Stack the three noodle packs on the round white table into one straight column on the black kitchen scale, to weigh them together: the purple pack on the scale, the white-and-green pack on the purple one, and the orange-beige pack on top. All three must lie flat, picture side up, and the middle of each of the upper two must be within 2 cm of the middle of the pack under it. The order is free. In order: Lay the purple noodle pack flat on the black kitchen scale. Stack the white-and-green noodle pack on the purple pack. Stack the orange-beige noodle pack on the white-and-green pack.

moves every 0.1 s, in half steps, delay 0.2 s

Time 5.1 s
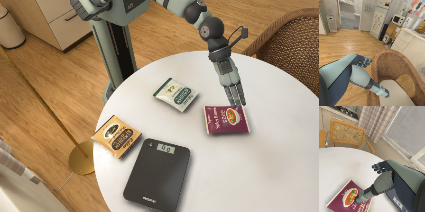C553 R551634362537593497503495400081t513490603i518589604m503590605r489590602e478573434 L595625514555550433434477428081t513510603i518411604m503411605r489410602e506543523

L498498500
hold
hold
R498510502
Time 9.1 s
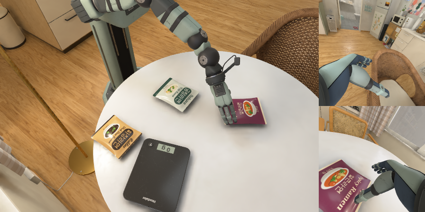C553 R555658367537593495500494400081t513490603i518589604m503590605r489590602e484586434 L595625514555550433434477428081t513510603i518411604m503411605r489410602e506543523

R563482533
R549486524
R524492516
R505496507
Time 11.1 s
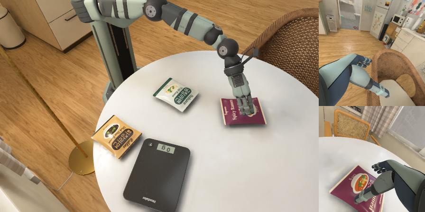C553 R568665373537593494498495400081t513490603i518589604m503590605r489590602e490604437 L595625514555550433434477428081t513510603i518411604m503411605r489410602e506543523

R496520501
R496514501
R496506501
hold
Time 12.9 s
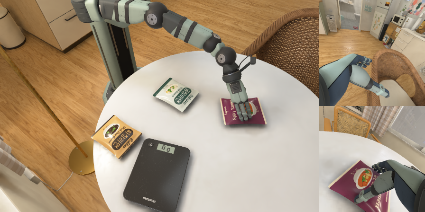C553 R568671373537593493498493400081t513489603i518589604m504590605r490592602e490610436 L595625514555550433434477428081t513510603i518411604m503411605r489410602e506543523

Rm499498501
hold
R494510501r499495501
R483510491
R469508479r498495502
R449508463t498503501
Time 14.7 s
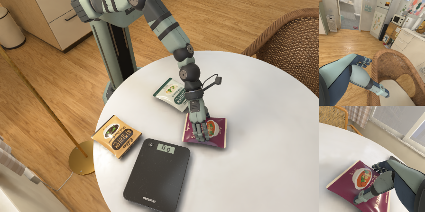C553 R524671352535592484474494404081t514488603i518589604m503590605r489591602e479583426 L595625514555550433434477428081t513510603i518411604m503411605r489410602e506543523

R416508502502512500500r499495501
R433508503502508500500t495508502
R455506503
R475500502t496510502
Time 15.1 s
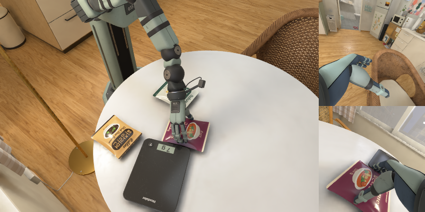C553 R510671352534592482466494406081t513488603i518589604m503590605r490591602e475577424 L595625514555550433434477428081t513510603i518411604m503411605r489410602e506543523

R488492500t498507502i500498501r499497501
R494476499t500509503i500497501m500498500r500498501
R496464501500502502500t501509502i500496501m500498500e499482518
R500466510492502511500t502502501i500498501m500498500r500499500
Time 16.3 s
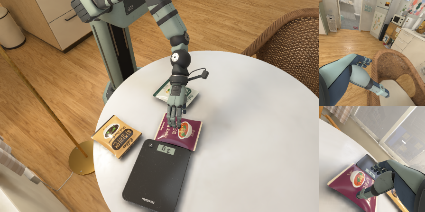C553 R508661360502593462467465412072t513498605i518582606m503584605r489583602e485581441 L595625514555550433434477428081t513510603i518411604m503411605r489410602e506543523

R505494519486504522500t499500500i500499500m500499500r500499500e518540511
R502496511492502513500t500499500m500498500r500499500
hold
Rm500499500
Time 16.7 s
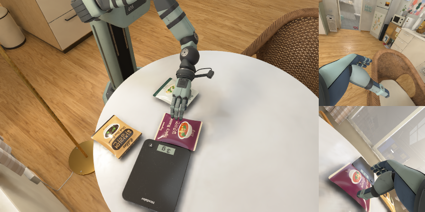C553 R509660364485587453473450418069t513499605i518581606m503582605r489582602e488588444 L595625514555550433434477428081t513510603i518411604m503411605r489410602e506543523

hold
R498500502t500502500i500499500m500498500r500498500
R499512506494502501500t500504500m500499500e507526495
R501528508487502504500t500509501i500496501m500497500r500496500e513552494
R502540511483502507500t500502500i500498500r500498500e517574495
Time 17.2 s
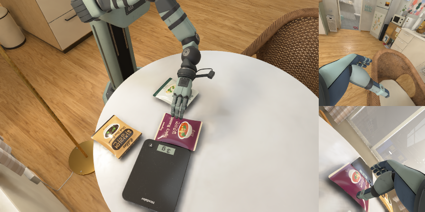C553 R509661364484585451473448419068t513500604i518580605m503580605r489580602e489589444 L595625514555550433434477428081t513510603i518411604m503411605r489410602e506543523

R502544511478504509500t500502500i500499500m500499500r500497500e514590498
R499538506483502505500t500507500i500496500m500498500
R496526499489500502500t500501500i500500499m500497500r500497500
R492514488491500503500i500497500m500496500
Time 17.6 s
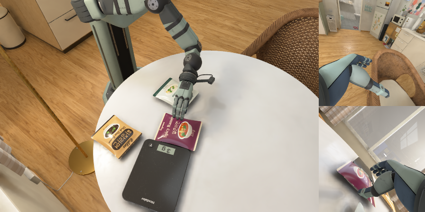C553 R510669365479578441474437427061t513504605i518578606m503578605r490577602e492605443 L595625514555550433434477428081t513510603i518411604m503411605r489410602e506543523

R489510480491500503500t500501500i500500499m500499500r500497500
R487506471493500503500t500510500i500495501m500498500
R484504463494500501500t500501500i500497500m500497500r500497500
R481502456494500501500i500499500m500499500r500497500
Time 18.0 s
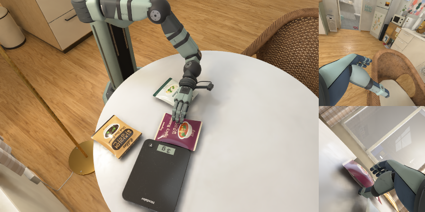C553 R509671362477574437475433430056t513507605i518575605m503575605r490574602e492611442 L595625514555550433434477428081t513510603i518411604m503411605r489410602e505543523

R481500458491500503500t500504500i500497500m500499500r500496500
R486502473t501512499i500493500m500497500
Rt501518498i500490500m500495500
Rt500495500i500500499m500498500r500501500
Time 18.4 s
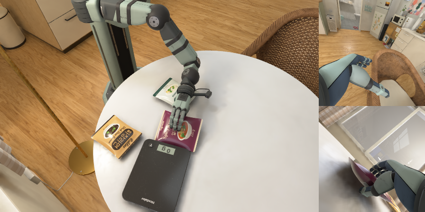C553 R506672354476571433476429434050t513510605i518572606m503573605r490570602e490615438 L595625514555550433434477428081t513510603i518411604m503411605r489410602e506543523

Rt499489500i500503500
Rt499485500 L498498502
Rt499490499
Rt499491499
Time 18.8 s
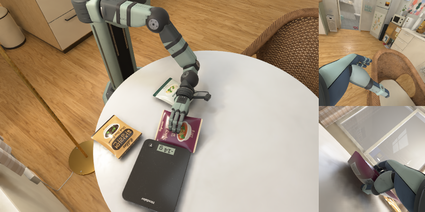C553 R506672353476570433476429434048t513510605i518571605m503571605r490571602e490615438 L595625514555550433434477428081t513510603i518411604m503411605r489410602e506543523

R500500502
hold
Rt500493500
hold
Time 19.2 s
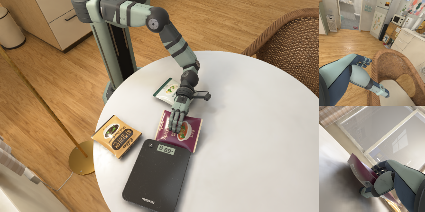C553 R506671353476570433476429434051t512507604i518571606m503571605r490571602e490615438 L595625514555550433434477428081t513510603i518411604m503411605r489410602e506543523

hold
R498498500496500501500t500497501i500498500m500497500r500496500
R498492500491500505500t500499501i500494500m500495500r500495500
R498492502i500491500m500495500r500495500
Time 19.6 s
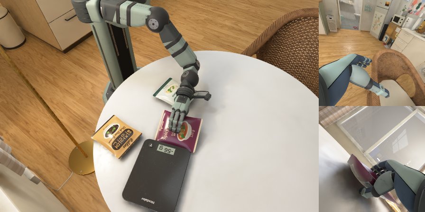C553 R506671353476570433476429434051t512507604i518571606m503571605r490571602e490615438 L595625514555550433434477428081t513510603i518411604m503411605r489410602e506543523

R498492502496500501500t501499500i500496500m500495500r500495500
Rt501498500i500495500m500495500r500495500
Rt501502500i500498500m500499500r500495500
Rt500510500i500495499m500499500
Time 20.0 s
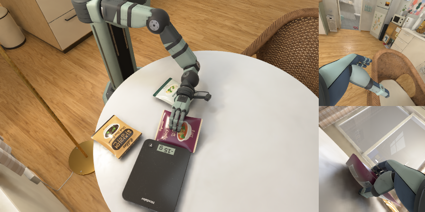C553 R506670353475566430478425437047t512505605i518564606m503565605r490565602e490617439 L595625514555550433434477428081t513510603i518411604m503411605r489410602e506543523

Rt501517499i500493498m500499499r500498500
Rt501520498i500491498m500496499
Ri500492498
Rt501517496i499484496m500491499r500496499
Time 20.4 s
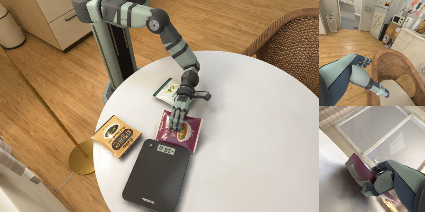C553 R506670353475566430478425438035t513514605i518560605m503563605r490561602e490617439 L595625514555550433434477428081t513510603i518411604m503411605r489410602e506543523

R498496502i499482496m500491499
R498488502t501517496
R499476504
R499460504t501519496
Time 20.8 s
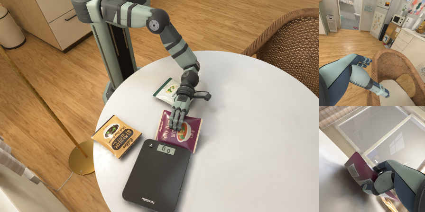C553 R506669353475566429478425438030t513516604i517558605m503559605r490559602e491616439 L595625514555550433434477428081t513510603i518411604m503411605r489410602e506543523

R499452504
R497456504
R497470504
hold
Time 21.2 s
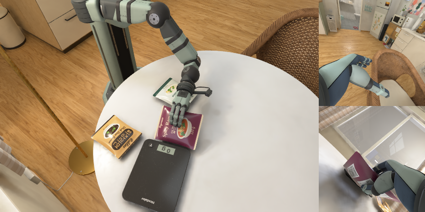C553 R506662354475566430478425437030t513515604i517557605m503558605r490558602e491608440 L595625514555550433434477428081t513510603i518411604m503411605r489410602e506543523

R498494502
R498498502
hold
R493498495
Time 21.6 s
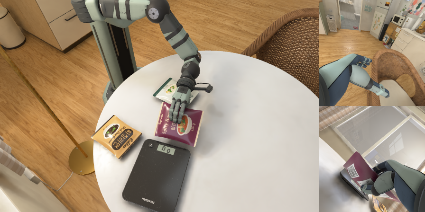C553 R506659354475566430478425437030t513515604i517557605m503558605r490558602e491606440 L595625514555550433434477428081t513510603i518411604m503411605r489410602e506543523

R487498482
R476498461
R465500443498500500500
R457500430496498501500
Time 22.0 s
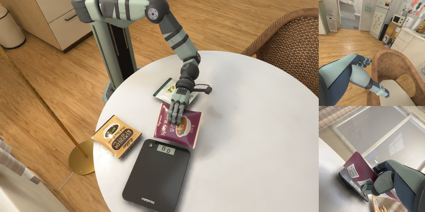C553 R504659350475566430478425437030t513515604i517557605m503558605r490558602e490606438 L595625514555550433434477428081t513510603i518411604m503411605r489410602e506543523

R456502426496498501500
R454500425494498501500
R454500425494498501500
R454500425496498501500
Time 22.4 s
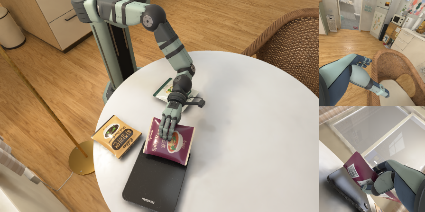C553 R494660333475563427479423440030t513515604i517557605m503558605r490558602e486609428 L595625514555550433434477428081t513510603i518411604m503411605r489410602e506543523

R454500425496498501500
R457502432494498501500t500520496m500494498r500499500
R465506443
R476510461496500501500
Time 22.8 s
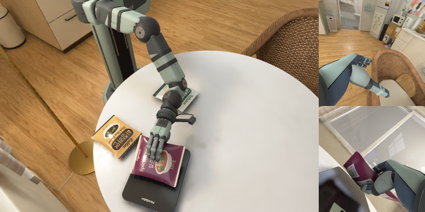C553 R486660319475561425480421442030t513515604i517557605m503558605r490558602e480615419 L595625514555550433434477428081t513510603i518411604m503411605r489410602e506543523

R487514484498500502500
R494518499
R500512502
R500508502
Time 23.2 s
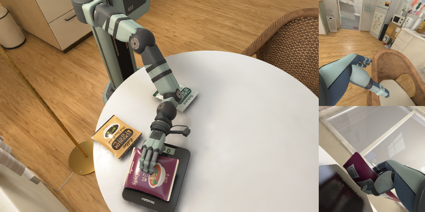C553 R483664313474560424481420443030t512515604i517557605m503558605r489558602e476622415 L595625514555550433434477428081t513510603i518411604m503411605r489410602e506543523

hold
R497498504
hold
hold
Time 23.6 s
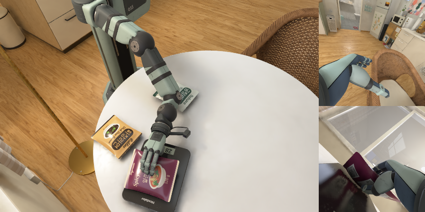C553 R483665313474560424481420443030t512515604i517557605m503558605r489558602e476624415 L595625514555550433434477428081t513510603i518411604m503411605r489410602e506543523

hold
hold
hold
hold
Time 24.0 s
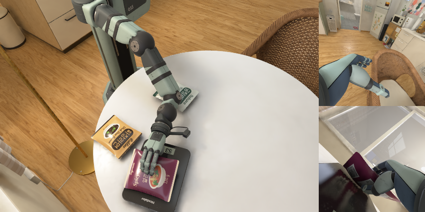C553 R483665313474560424481420443030t512515604i517557605m503558605r489558602e476624415 L595625514555550433434477428081t513510603i518411604m503411605r489410602e506543523

Rt500510498i500492498m500497498r500499500
Rt500499500i500499500m500499500r500499500
Ri500501500m500501500r500501500
hold
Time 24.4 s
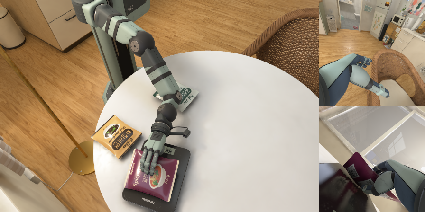C553 R483665313474560424481420443031t512514604i517558606m503558605r489558602e476624415 L595625514555550433434477428081t513510603i518411604m503411605r489410602e506543523

Rt500501500i500501500m500502500r500502500
Rt500499500i500501500r500502500
Rt500496500i500505500m500505500r500506500
Rt500493500i500510500m500509500r500509500
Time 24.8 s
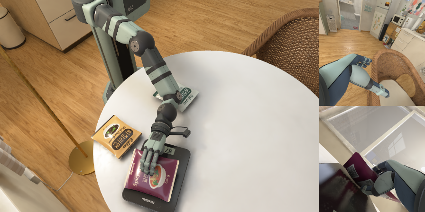C553 R483665313474560424481420443035t512512604i517559606m503560605r489560602e476624415 L595625514555550433434477428081t513510603i518411604m503411605r489410602e506543523

Rt501493500r500508500
hold
hold
Ri501500500
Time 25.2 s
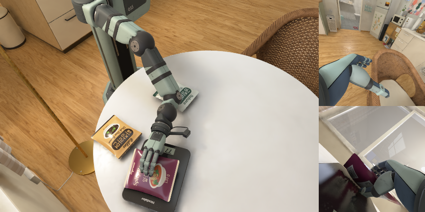C553 R483665313474560424481420443051t513505604i517569606m503569605r489568602e476624415 L595625514555550433434477428081t513510603i518411604m503411605r489410602e506543523

hold
Rt500501500m501500500
R498498502t500502500
Rt500503500
hold
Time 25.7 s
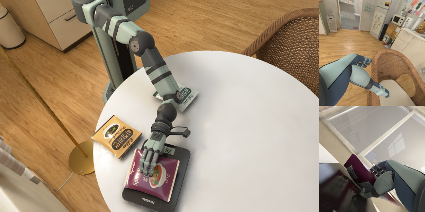C553 R483665313474560424481420443052t513504604i518569606m503569605r489569602e476624415 L595625514555550433434477428081t513510603i518411604m503411605r489410602e506543523

R498498502t499503500
hold
Rt499502500
hold
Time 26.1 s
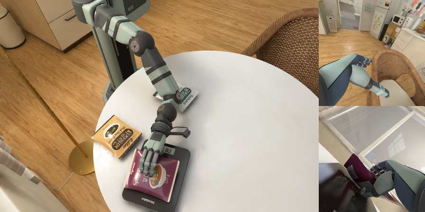C553 R483665313474560424481420443050t513507604i518569606m504569605r489569602e476624415 L595625514555550433434477428081t513510603i518411604m503411605r489410602e506543523

R499498508t500504500r500501500
R503496519
R509496532i500501500m500501500
R513496541
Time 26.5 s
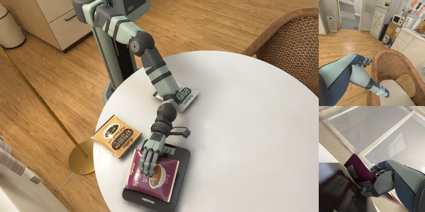C553 R483665314474560424481420443047t512509604i518569606m504569605r489569602e477623416 L595625514555550433434477428081t513510603i518411604m503411605r489410602e506543523

R513498545t500501500r500501500
R513496545t501500500
R513496545t500499500i500501500m500501500r500501500
R513496543
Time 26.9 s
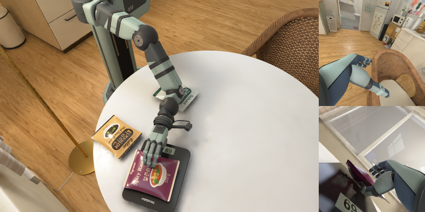C553 R486665322474560424481420443047t512510604i518570606m504570605r489570602e481618420 L595625514555550433434477428081t513510603i518411604m503411605r489410602e506543523

R511490540505500495500t500496500i500503500m500503500r500503500
R508474538510502488500
R509462540515504480500t500496500r500503500
R510460546518506477500t500496500i500503500m500503500r500503500
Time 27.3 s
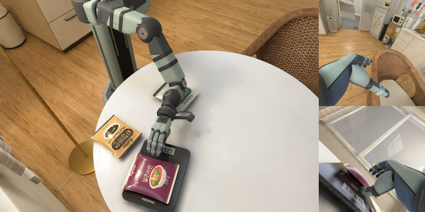C553 R489663330476562425479421442051t513508604i518571606m504572605r489572602e484610425 L595625514555550433434477428081t513510603i518411604m503411605r489410602e506543523

R514466561520506475500m500503500r500503500
R517478578523504473500t500495500i500505500m500505500r500505500e496414534
R517488590523504471500t500497500i500503500m500503500r500503500
R516496596523506473500t500495500i500505500m500505500r500505500
